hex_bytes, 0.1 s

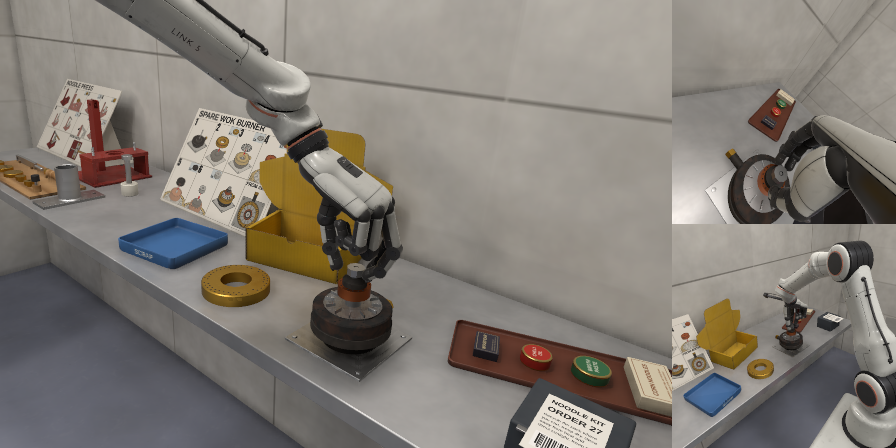R 53 338 710, 1 100 2, 94 0 -34, 37, tips 21 37 176, 34 95 178, 8 96 178, -14 57 94, -30 56 85. Camera 1285, 3 36 93, 100 -7 0

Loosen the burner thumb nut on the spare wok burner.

8097FE8057FE801A2FBB7800800800800800800800800800800800800800800800
